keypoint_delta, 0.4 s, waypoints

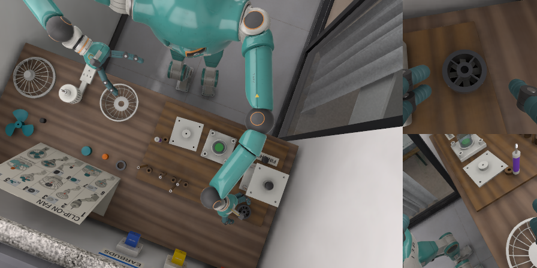R -265 857 271, 67 62 -41, -68 29 -68, 126, tips 0 -75 146, 12 74 147, -12 74 147. L 153 1016 -238, 51 78 -37, -59 0 -81, 84, tips 0 51 146, 12 -50 147, -12 -50 147. Base. Camera 1086, 0 100 7, 100 0 0

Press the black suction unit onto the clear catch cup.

R500500500 L505508498504500506495501494t500495500i500504500m500504500 B500500500
